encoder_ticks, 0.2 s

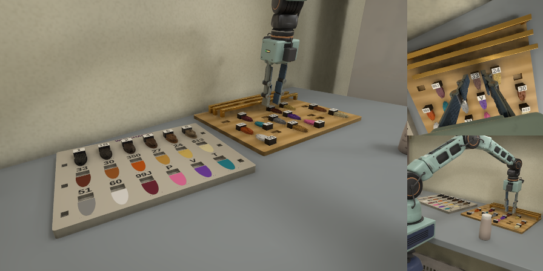R joints 20 52 -8 62 9 61 -21, 646 -258 52, 11 -1 -99, -13 -99 0, 36. Torso joints 350. Base. Camera 156 405 275, 73 -56 -40, -62 -78 -4
2271,2642,1961,2750,2151,2738,1811,36,350,0,0,2048

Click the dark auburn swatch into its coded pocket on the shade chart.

2271,2646,1962,2754,2152,2730,1810,36,350,0,0,2048
